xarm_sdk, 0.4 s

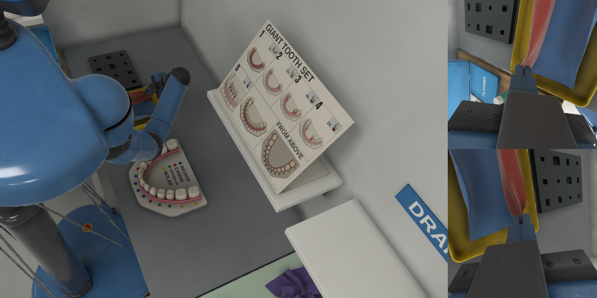R 542 128 107, -8 67 -74, 36 71 61, 4. L 363 216 122, 46 44 -77, -35 -71 -61, 3. Base. Camera -205 -684 1252, 51 28 -81, 61 -79 10
right.set_servo_cartesian([542.2, 128.0, 107.4, 140.5, -17.3, 167.2])
right.set_gripper_position(32)
left.set_servo_cartesian([362.6, 215.8, 121.7, -141.8, -9.9, -33.8])
left.set_gripper_position(24)
base.move(0.0, 0.0, 0.0)

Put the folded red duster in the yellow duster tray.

right.set_servo_cartesian([533.2, 110.4, 90.9, 145.0, -18.4, 165.7])
right.set_gripper_position(47)
left.set_servo_cartesian([352.6, 194.9, 104.0, -146.3, -10.3, -33.0])
left.set_gripper_position(44)
